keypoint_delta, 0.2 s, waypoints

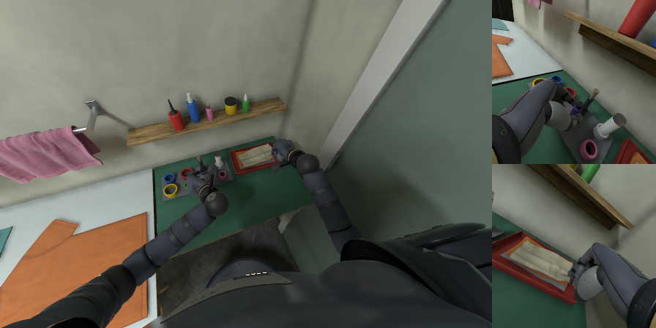R 126 575 480, -19 91 37, -27 -41 87, 0, tips 21 44 80, 18 48 124, 6 44 74, -10 40 66, -23 39 59. L -177 567 372, 7 57 82, 100 0 -9, 6, tips 15 -32 124, 16 -61 125, 7 -45 62, -10 -42 56, -22 -42 51. Base. Camera 652, 0 81 59, 100 0 0

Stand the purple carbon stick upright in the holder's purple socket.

R500500500t500500501i500499500m500500501r500500501l500500500 L500500499494501501507501499t501492497i502508498m500500500r500500500l500500500 B500500500
